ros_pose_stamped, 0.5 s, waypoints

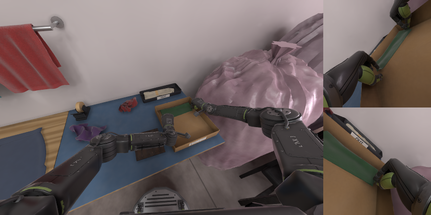R 675 -271 814, 38 8 -92, 86 32 39, 0, tips 9 42 123, 17 47 124, 6 45 62, -10 43 56, -22 42 51. L 556 -72 811, 52 11 -85, -85 15 -51, 8, tips 15 -31 124, 15 -63 125, 6 -43 75, -10 -40 66, -21 -39 60. Base. Head -3 46. Camera 105 -7 1423, 69 -3 -72, -5 -100 0
right_pose: {position: {x: 0.6752, y: -0.2710, z: 0.8143}, orientation: {x: 0.563, y: 0.802, z: 0.146, w: 0.135}}
right_gripper: {position: 0.0000}
right_thumb: {thumb_x: 0.0087, thumb_y: 0.0423, thumb_z: 0.1234}
right_index: {index_x: 0.0173, index_y: 0.0471, index_z: 0.1242}
right_middle: {middle_x: 0.0061, middle_y: 0.0450, middle_z: 0.0624}
right_ring: {ring_x: -0.0100, ring_y: 0.0432, ring_z: 0.0558}
right_little: {little_x: -0.0218, little_y: 0.0417, little_z: 0.0505}
left_pose: {position: {x: 0.5557, y: -0.0717, z: 0.8114}, orientation: {x: -0.638, y: 0.718, z: -0.139, w: 0.239}}
left_gripper: {position: 0.0077}
left_thumb: {thumb_x: 0.0151, thumb_y: -0.0305, thumb_z: 0.1243}
left_index: {index_x: 0.0152, index_y: -0.0631, index_z: 0.1254}
left_middle: {middle_x: 0.0064, middle_y: -0.0434, middle_z: 0.0745}
left_ring: {ring_x: -0.0099, ring_y: -0.0401, ring_z: 0.0662}
left_little: {little_x: -0.0208, little_y: -0.0387, little_z: 0.0598}
base: {forward: 0.0000, left: 0.0000, turn_left: 0.000}
head: {pan: -0.050, tilt: 0.804}

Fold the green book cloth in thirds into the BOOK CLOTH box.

right_pose: {position: {x: 0.6753, y: -0.2710, z: 0.8142}, orientation: {x: 0.564, y: 0.802, z: 0.146, w: 0.135}}
right_thumb: {thumb_x: 0.0171, thumb_y: 0.0621, thumb_z: 0.1154}
right_index: {index_x: 0.0202, index_y: 0.0305, index_z: 0.1159}
right_middle: {middle_x: 0.0061, middle_y: 0.0450, middle_z: 0.0623}
right_ring: {ring_x: -0.0101, ring_y: 0.0434, ring_z: 0.0557}
right_little: {little_x: -0.0214, little_y: 0.0417, little_z: 0.0505}
left_pose: {position: {x: 0.5670, y: -0.0654, z: 0.8081}, orientation: {x: -0.599, y: 0.767, z: -0.118, w: 0.196}}
left_gripper: {position: 0.0076}
left_thumb: {thumb_x: 0.0152, thumb_y: -0.0299, thumb_z: 0.1244}
left_index: {index_x: 0.0155, index_y: -0.0626, index_z: 0.1252}
left_middle: {middle_x: 0.0063, middle_y: -0.0435, middle_z: 0.0748}
left_ring: {ring_x: -0.0099, ring_y: -0.0403, ring_z: 0.0666}
left_little: {little_x: -0.0211, little_y: -0.0388, little_z: 0.0598}
base: {forward: -0.0001, left: 0.0002, turn_left: 0.000}
head: {pan: -0.052, tilt: 0.804}
